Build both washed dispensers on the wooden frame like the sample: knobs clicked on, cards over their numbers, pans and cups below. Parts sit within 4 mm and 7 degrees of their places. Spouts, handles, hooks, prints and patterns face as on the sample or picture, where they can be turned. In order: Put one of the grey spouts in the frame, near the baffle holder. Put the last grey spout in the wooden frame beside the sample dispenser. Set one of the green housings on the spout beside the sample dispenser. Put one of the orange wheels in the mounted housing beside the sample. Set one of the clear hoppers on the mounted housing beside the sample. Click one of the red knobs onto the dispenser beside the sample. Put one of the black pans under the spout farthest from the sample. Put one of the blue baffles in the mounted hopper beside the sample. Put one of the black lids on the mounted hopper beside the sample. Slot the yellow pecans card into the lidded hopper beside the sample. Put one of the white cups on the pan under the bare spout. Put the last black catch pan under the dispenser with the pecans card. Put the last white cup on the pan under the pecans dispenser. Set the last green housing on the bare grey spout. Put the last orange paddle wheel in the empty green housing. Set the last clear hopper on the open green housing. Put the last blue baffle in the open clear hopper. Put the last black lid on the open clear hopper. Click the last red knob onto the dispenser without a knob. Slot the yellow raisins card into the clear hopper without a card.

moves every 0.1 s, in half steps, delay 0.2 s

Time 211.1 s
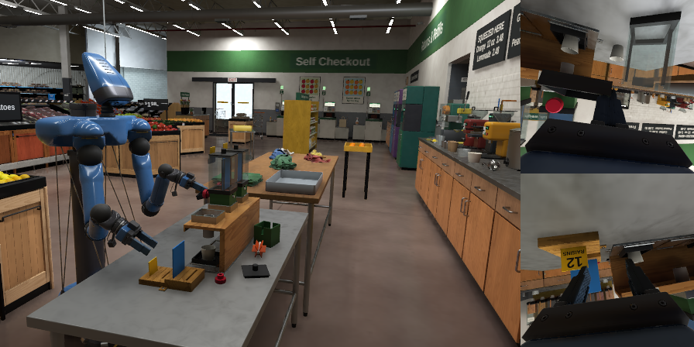C510 R404637602584555494508500600064e322643668 L434615737591542493510496599003e348649785

L500556407501508510500
L502556406501508510500
L503552404500508513500
L503550404498508513500
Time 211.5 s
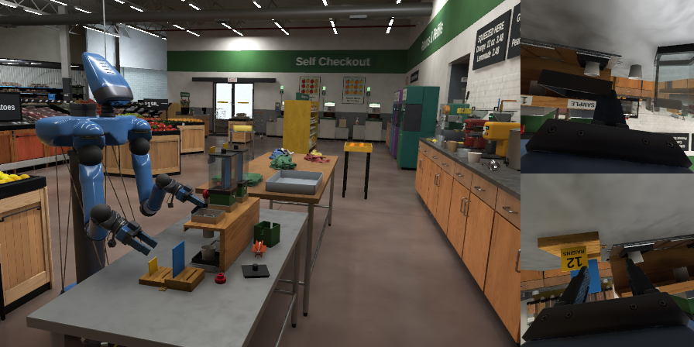C510 R404637602584555494508500600064e322643668 L433628717587549489516494598003e349646778

L508548404498508513500
L510546406497506516500
L514540411497504516500
L522532421496504514500
